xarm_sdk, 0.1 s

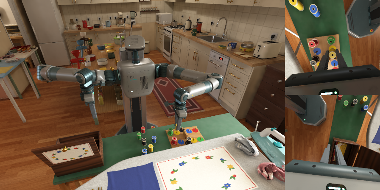R 455 -367 1036, 0 1 -100, 100 1 0, 20. L 543 155 868, 0 1 -100, -99 13 0, 29. Base. Camera 1237 -273 1633, -81 22 -54, 28 96 -3
right.set_servo_cartesian([454.6, -367.3, 1035.7, 179.8, -0.6, 90.8])
right.set_gripper_position(131)
left.set_servo_cartesian([542.9, 154.7, 868.5, 180.0, 0.3, -97.4])
left.set_gripper_position(190)
base.move(0.0, 0.0, 0.0)

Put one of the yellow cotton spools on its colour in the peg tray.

right.set_servo_cartesian([454.5, -367.2, 1035.8, 179.8, -0.6, 90.8])
left.set_servo_cartesian([543.2, 154.9, 860.1, 180.0, 0.3, -97.4])
left.set_gripper_position(165)
